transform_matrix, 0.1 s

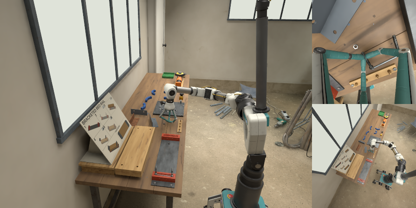R 600 -343 -2, 4 2 -100, -86 -51 -4, 1, tips 0 -6 164, 10 5 165, -4 0 165. Base. Camera 432 1161 907, 16 -89 -43, -98 -18 0
matrix: 0.515 -0.857 0.035 0.600 -0.857 -0.514 0.021 -0.343 0.000 -0.041 -0.999 -0.002; gripper: 0.001; thumb: 0.000 -0.006 0.164; index: 0.010 0.005 0.165; middle: -0.004 0.000 0.165
base: 0.000 0.000 0.000

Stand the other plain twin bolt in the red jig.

matrix: 0.515 -0.857 0.034 0.600 -0.857 -0.514 0.021 -0.342 0.000 -0.040 -0.999 0.006; gripper: 0.008; thumb: 0.000 0.006 0.156; index: -0.009 -0.005 0.153; middle: 0.014 -0.008 0.153
